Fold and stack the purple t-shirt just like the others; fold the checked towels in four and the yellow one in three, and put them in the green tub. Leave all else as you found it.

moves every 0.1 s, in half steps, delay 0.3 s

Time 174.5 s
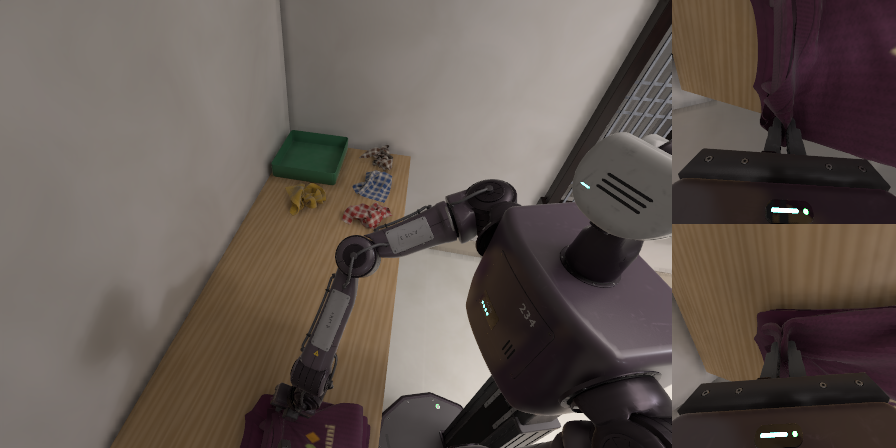C544 R472764336458590509588543481010e522650382 L462764287458590509588543481007e572687286

R517498494 L521498491 B509496498
R523498492 L523496490 B510496498
R526498489 L528498490 B511495498
R529498488 L529498488 B512494498
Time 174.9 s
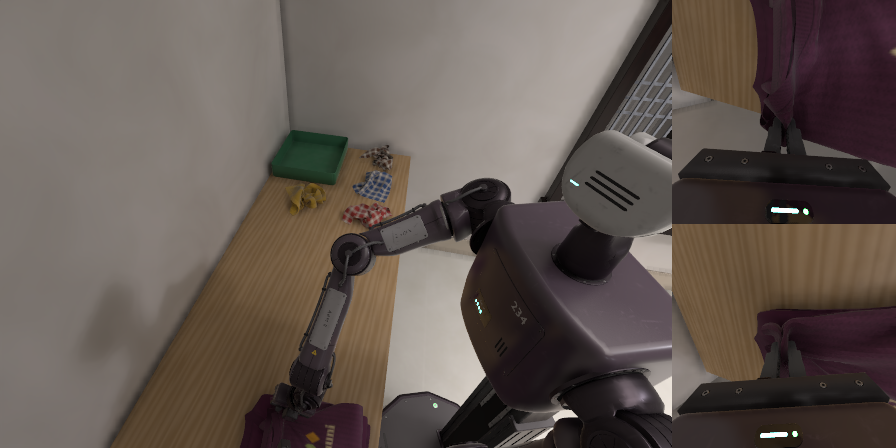C544 R472764336458591509589542481010e519650384 L462764287458590509589543482007e572689287

R529500488500498500500 L530498488 B513494498
R528500489 L530498488500498500500 B513494498
R530498488 L533500487 B514493497
R533498487 L534498485 B514493497
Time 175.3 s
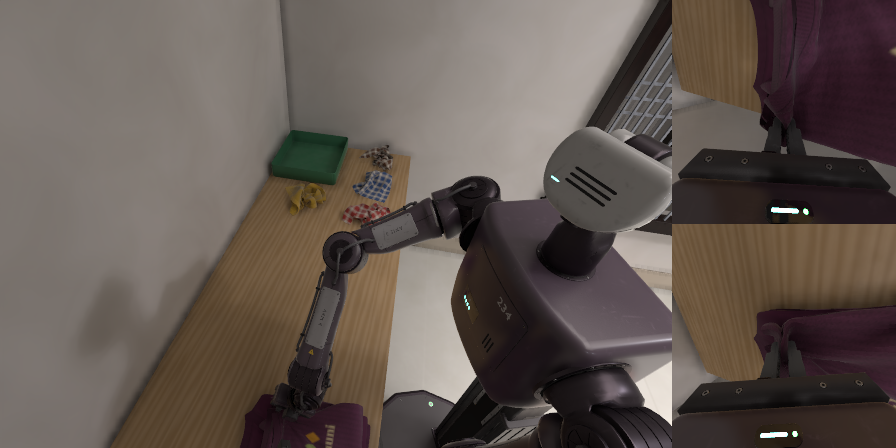C544 R472764336458591509589542481010e514651386 L462764287458590509588543481007e573691289

R533498487500498500500 L533498487 B514493497
R533498487 L533498487499498502500 B514494498
R533498487e502502488 L533498487 B515494498
R530500488e503502486 L533498487500498500500 B514494497
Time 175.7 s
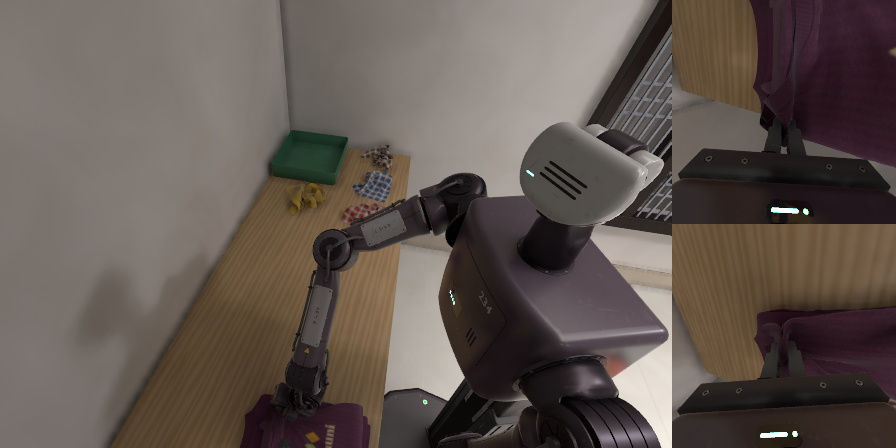C544 R472764337459591509589542481010e509652388 L462764288459591509589542481007e573693292

R527498487500498500500 L531500486 B513493497
R528498489 L530500488 B513494498
R527498491 L529498492 B512494498
R524500492 L525498490 B511495498
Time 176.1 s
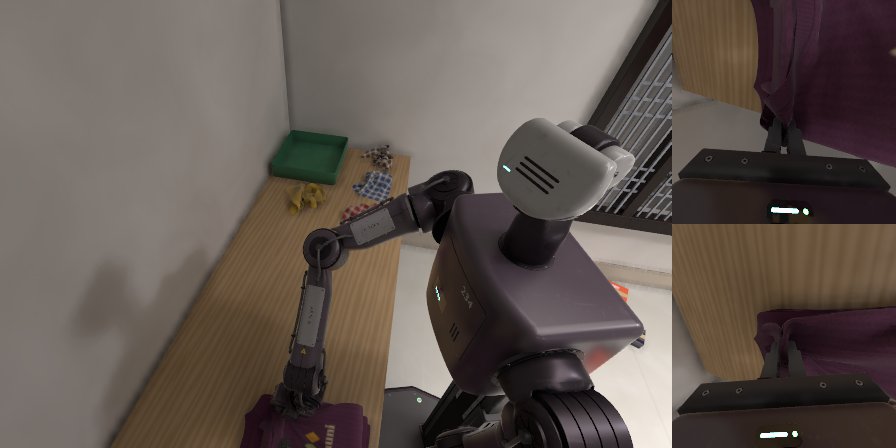C544 R472764336459591509589542481010e503652389 L462764287458590509589543481007e573694295

R522498491 L523498489500498500500 B510496498
R520498492502498501500 L520498492 B508496499
R517498494 L517498494 B507496499
R515498495 L515498495 B506497499
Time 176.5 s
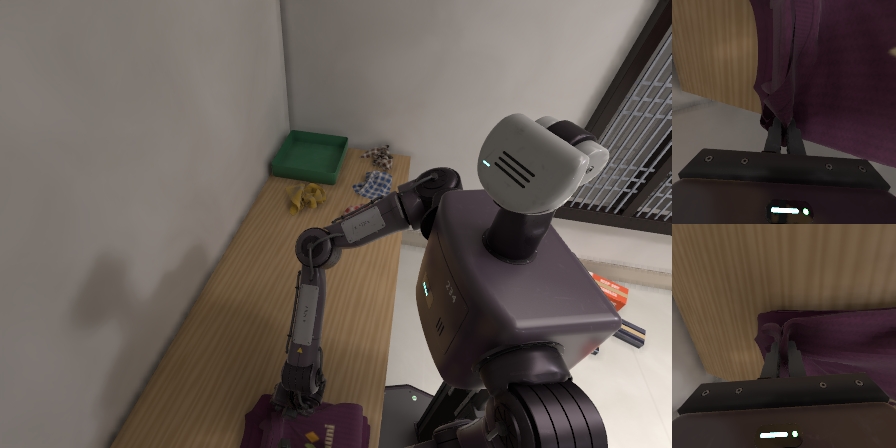C544 R472764337459591509589542481010e499653390 L462764288458591509589543481007e572694298

R510498497 L511498498 B504498499
R506500500 L507498498 B502499499
hold
hold
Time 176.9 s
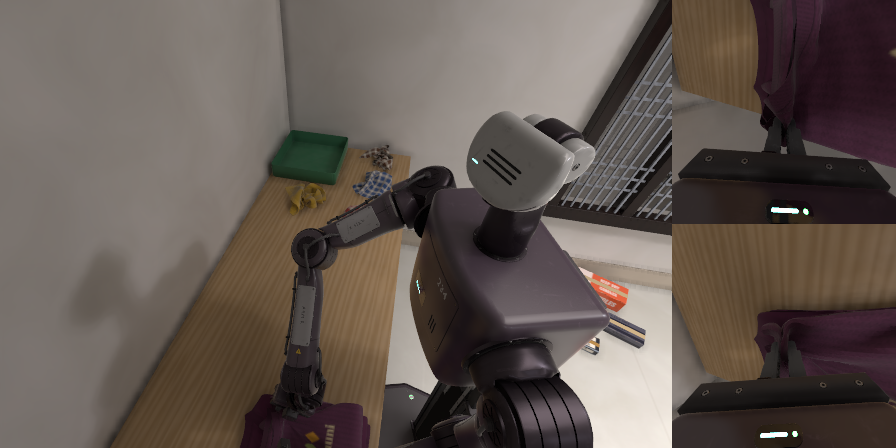C544 R472764337459591509589542481010e497654391 L462764288459591509589542481007e572694300

hold
hold
hold
hold
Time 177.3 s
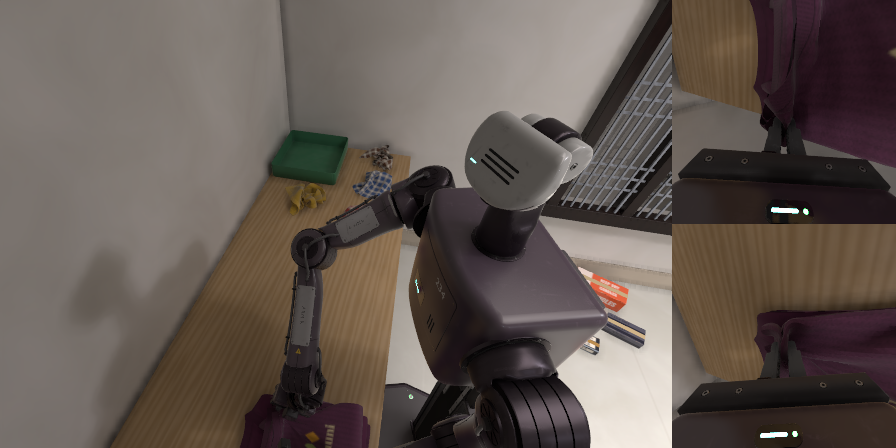C544 R472764337459591509589542481010e497654391 L462764288458591509589543481007e572694300

R502498501
hold
R502500501 L502500501
R502502501 L502502501
R502508501499500497500 L499508502499500497500
R502512501 L497512501499500496500
R502516501498500495500 L497514501498500495500
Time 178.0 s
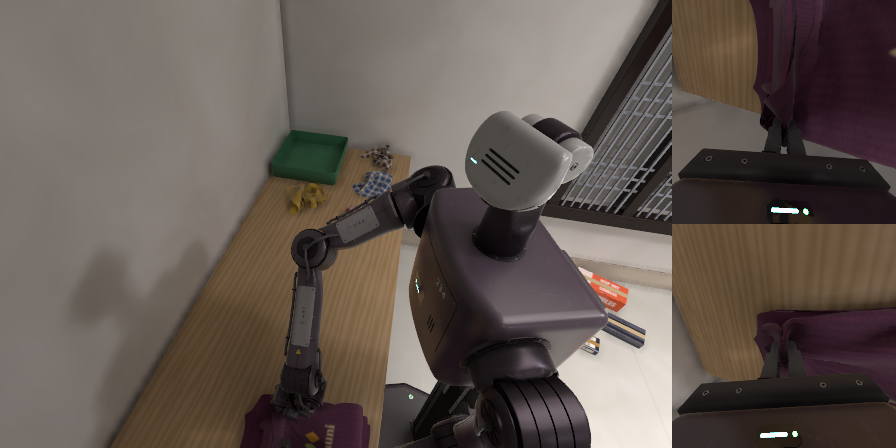C544 R472764337459591509589542481010e497655390 L462764288458591509589542481007e572694300

R502516501498498493500 L498516499498498493500
R504512501497500490500 L499512502497498490500
R504506501497500486500 L501506503497500486500
R504504501496500482500 L502504501496500482500
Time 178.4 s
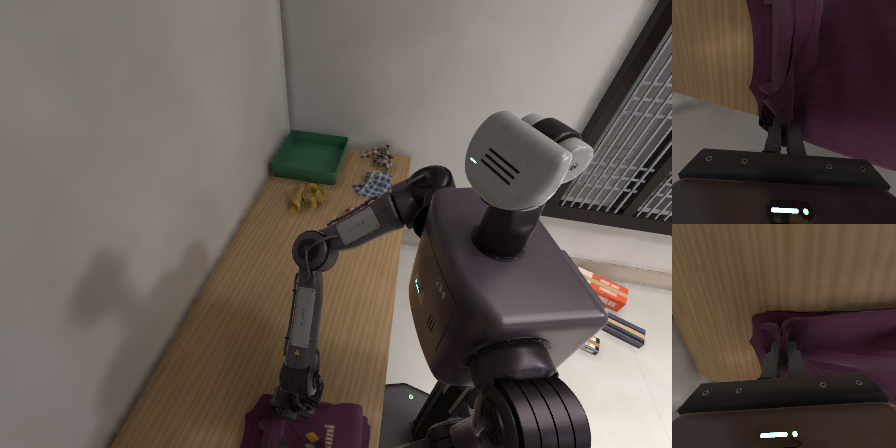C544 R472768336462592508590539481010e498656390 L461768288463592508590538481007e568694298

R503504503495500479500 L502504501497500480500
R504506501495500479500 L502504501495500479500
R504504501497500478500 L502502501495500479500
R506504502497500478500 L503502499495500479500
